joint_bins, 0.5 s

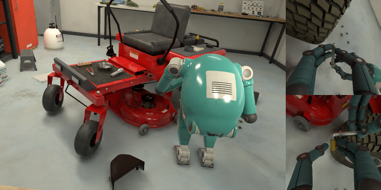R joints 21 21 -8 132 23 -46 22, 478 -120 301, 68 46 -56, 71 -23 67, 23, tips 0 -21 145, 12 19 146, -12 18 146. L joints 71 29 -41 116 28 -68 137, 529 -96 354, 36 -63 -69, -47 -76 45, 4, tips 0 12 145, 12 -9 146, -12 -10 146. Torso joints 7. Base. Camera -1319 473 1189, 89 -1 -45, 3 -99 10

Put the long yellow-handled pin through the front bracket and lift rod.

122 127 127 127 128 142 125 56 128 128 128 128 128 128 128 128 129 125 126 133 126 132 124 135 0 128 128 128 128 128 128 128 128 128 128 128 128 128
